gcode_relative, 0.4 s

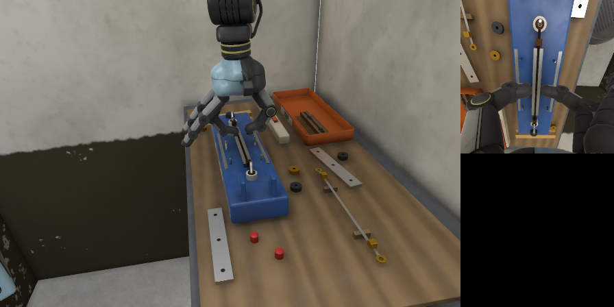R 656 -16 121, 1 0 -100, -81 59 0, 14, tips 0 -21 158, 30 125 157, 0 16 160, -30 124 157. Camera 195 -491 455, 57 65 -50, 72 -69 -7

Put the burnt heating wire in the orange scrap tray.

G91 G1 X0.2 Y0.1 Z-3.0 A0.0 B0.0 C0.0 S10.5
M100 (thumb) 0.0 -1.0 0.0
M100 (index) 0.0 -0.1 1.1
M100 (middle) 0.0 -2.1 -0.5
M100 (ring) 0.0 0.9 0.1
